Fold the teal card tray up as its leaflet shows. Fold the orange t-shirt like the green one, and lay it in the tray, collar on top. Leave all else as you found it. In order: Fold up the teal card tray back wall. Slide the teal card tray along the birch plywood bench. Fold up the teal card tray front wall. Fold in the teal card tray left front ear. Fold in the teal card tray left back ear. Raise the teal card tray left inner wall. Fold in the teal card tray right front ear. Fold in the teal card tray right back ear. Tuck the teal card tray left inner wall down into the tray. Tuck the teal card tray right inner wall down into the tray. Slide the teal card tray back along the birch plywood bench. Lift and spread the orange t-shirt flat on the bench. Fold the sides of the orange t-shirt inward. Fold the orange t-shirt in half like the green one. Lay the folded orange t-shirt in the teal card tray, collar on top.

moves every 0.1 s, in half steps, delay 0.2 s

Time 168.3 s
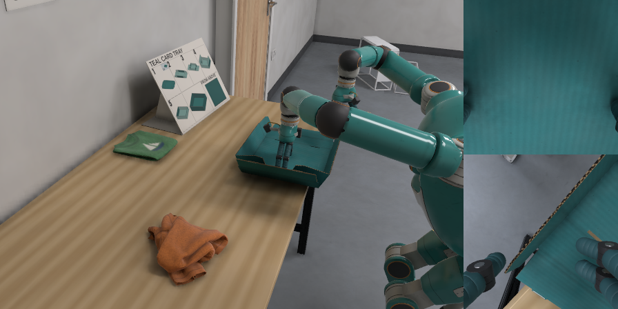C529 R606667609500600499408500461065t500458646i512541647m488540646e653622667 L554687569500600500532500595126t500575646i512425646m488425646e570614498

Lt500499500
R498500502
Li500502501
R498500500
hold
Lm500502501
R498508500
R496522499
R496530499 Li500502501
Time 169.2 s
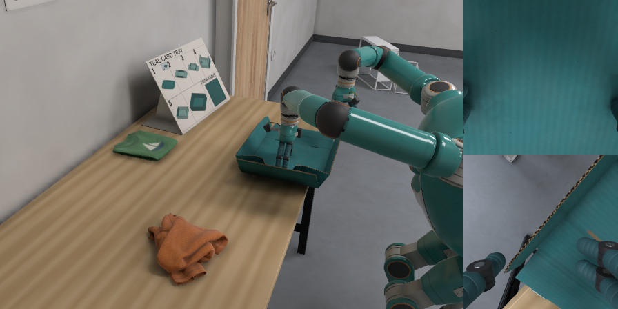C529 R606667609500600499408500461065t500458646i512541646m488540646e653622667 L554687569500600500532500595126t500575645i512425647m488425647e570614498

R496532499 Li500503501
R496534497
R496534497 Lt500499501
R496534499
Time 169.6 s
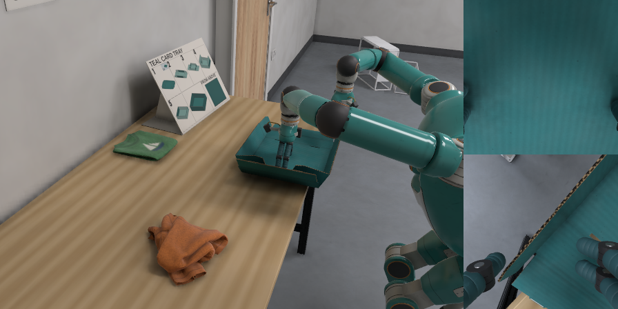C529 R605673609500600499408500461065t500458646i512541646m488540646e652624667 L554687569500600500532500595126t500575645i512426647m488426647e570614498

R494532499 Lm500502500
R488520500500498500500 Li500502500
R473500506500494500500e487500494
R467488508500488500500e487494494
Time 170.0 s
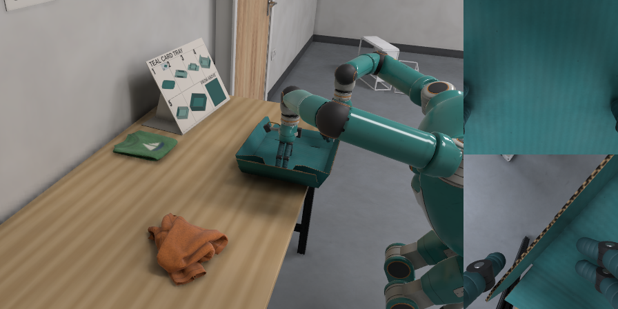C529 R604680608500600499408500461065t500458646i512541646m488540646e651628667 L554687569500600500532500595126t500575646i512426647m488426647e570614498

R469486504500482500500
R472488500500478500500 Lm500502501
R470488496500474500500
R469486492500474500500 Li500503501
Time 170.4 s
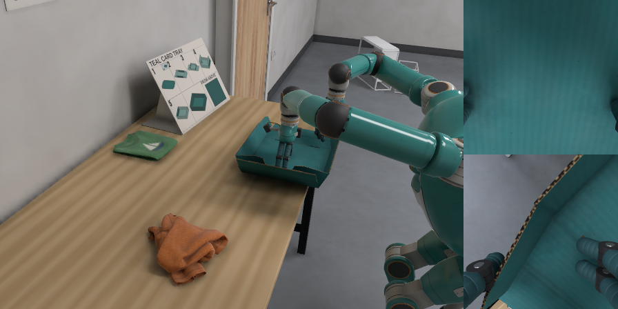C529 R599679609500600499412500453065t500458646i512541646m488540646e648627666 L554687569500600500532500595126t500576646i512426646m488426646e570614498

R469486488500474500500
R472488482500474500500 Lt500498501i500503502
R473488478500474502500
R475490476500474502500
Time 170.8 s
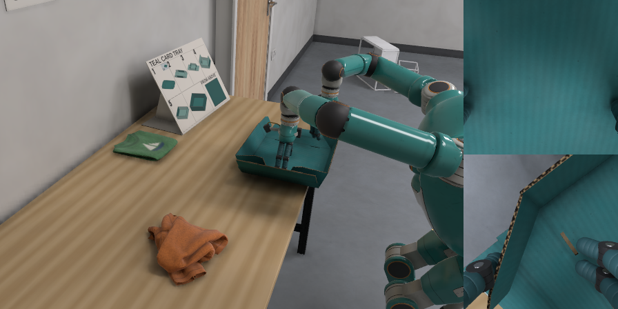C529 R592676607501600499422500437065t500458646i512541646m488540646e643628663 L554687569500600500532500595126t500576645i512426646m488426646e570614498

R477492473500474500500 Lt500498500
R480494469500474500500
R484496466500476500500
R489498464500476500500 Lm500502502
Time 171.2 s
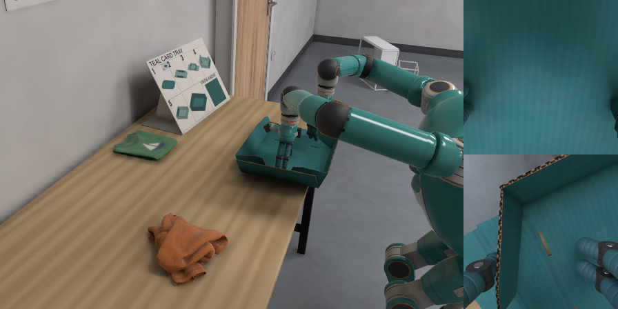C529 R587674602500600499436500423066t500457646i512541646m488540646e636629659 L554687569500600500532500595126t500575646i512426647m488426646e570614498

R491498462500474500500e475494478 Lt500498501
R495500463500474500500 Lm500503502
R499502464500476500500 Lm500503501
R501504466500482500500
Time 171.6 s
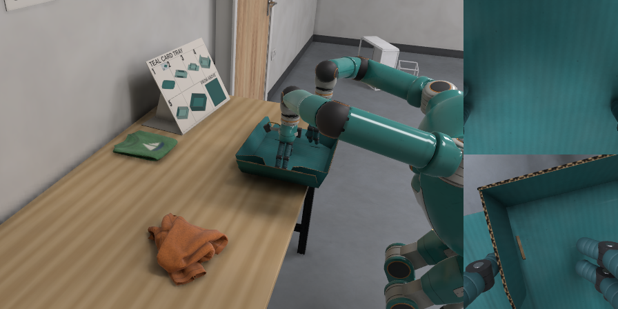C529 R585673594500600500452500412066t500457646i512541646m488540646e629629654 L554687569500600500532500595126t500575645i512426647m488425647e570614498

R502504468500486500500
R504504472500490500500
R503504476t500502499
R503504480
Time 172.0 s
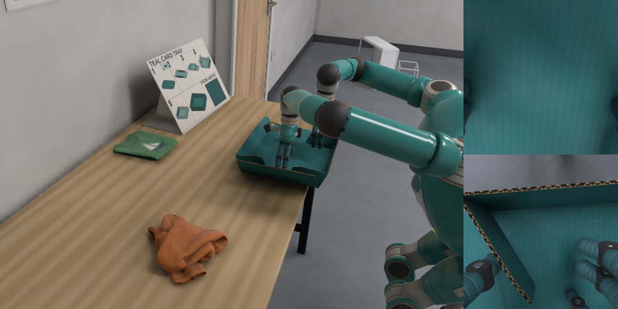C529 R585674587500600500465500406066t500457646i512541646m488540646e625629649 L554687569500600500532500595126t500575645i512426647m488426647e570614498

R504504484 Lt500498502
R504504488t500501500
Li500503501
Lt500497501m500503500
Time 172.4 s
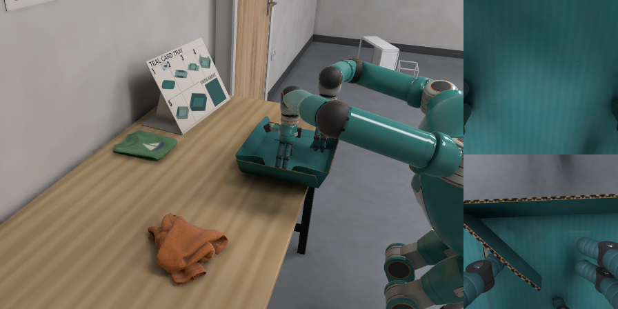C529 R586674582500600500467500405065t500458645i512541646m488540646e622629647 L554687569500600500532500595126t500575645i512426647m488426647e570614498

hold
Rt500500501
hold
Lt500498500
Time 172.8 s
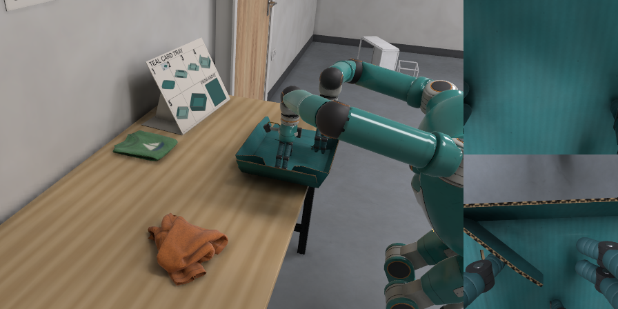C529 R586674581500600500467500405065t500458645i512541646m488540646e622630646 L554687569500600500532500595126t500575646i512426647m488426646e570614498

R496500512 Lm500502501
R492496529500502500500 Li500503501
R492492543498506500500 Lm500502502
R496492548498508500500 Lt500497501
R502496549500508500500
